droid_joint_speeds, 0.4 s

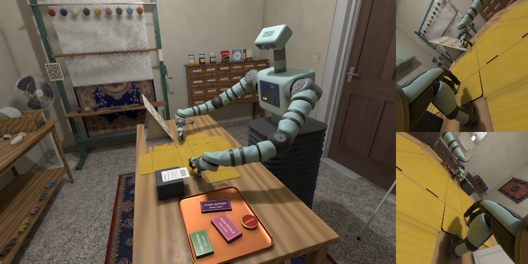R joints 51 36 -27 54 123 -72 -56, 618 -185 13, 12 32 -94, 32 88 34, 31, tips 13 9 91, 13 70 92, 5 36 63. L joints 54 38 -36 54 129 -66 -58, 619 176 11, 12 -32 -94, -32 88 -34, 31, tips 13 -9 91, 13 -70 91, 5 -37 62. Torso joints 211. Base. Camera 788 1000 576, -22 -90 -39, -96 26 -6

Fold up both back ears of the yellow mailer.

[0.00, -0.02, 0.01, -0.04, 0.00, -0.01, -0.03, 0.61, 0.000, 0.000, 0.000, 0.000, 0.000, 0.000, 0.000, 0.000, 0.000, 0.00, -0.02, 0.01, -0.03, 0.00, -0.01, -0.02, 0.61, 0.000, 0.000, 0.000, 0.000, 0.000, 0.000, 0.000, 0.000, 0.000, 0.000, 0.000, 0.000, 0.000]
